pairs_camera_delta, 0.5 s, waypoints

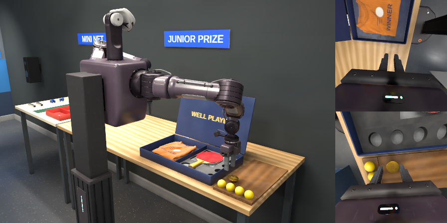R 303 267 1333, 1 96 26, 69 -20 70, 47. L -113 4 1655, 6 97 22, -69 20 -70, 16. Base. Camera 1500, -1 -96 -27

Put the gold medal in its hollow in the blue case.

R: position x=+15 y=+27 z=-2 rotation rx=-0.1 ry=-0.1 rz=+0.0 grip=+17 | L: position x=+0 y=+0 z=+0 rotation rx=-0.1 ry=+0.0 rz=+0.0 | base forward=+0 left=+0 turn_left=+0.0
